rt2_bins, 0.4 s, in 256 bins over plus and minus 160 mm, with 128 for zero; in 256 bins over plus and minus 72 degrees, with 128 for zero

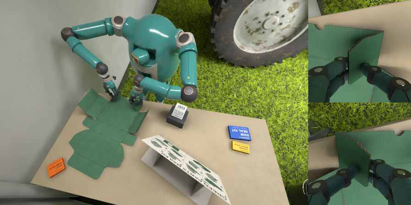R 361 -154 61, 13 18 -98, -11 98 16, 4, tips 0 -10 144, 12 10 146, -12 11 148. L 352 34 62, 15 -15 -98, -6 98 -16, 4, tips 0 9 145, 12 -11 147, -12 -13 148. Base. Camera 787 402 898, -50 -25 -83, -44 90 0

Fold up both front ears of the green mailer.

0 126 140 124 151 130 132 205 128 116 129 128 139 128 128 139 127 128 116 123 105 125 125 204 128 141 128 128 117 127 128 119 128 128 128 128
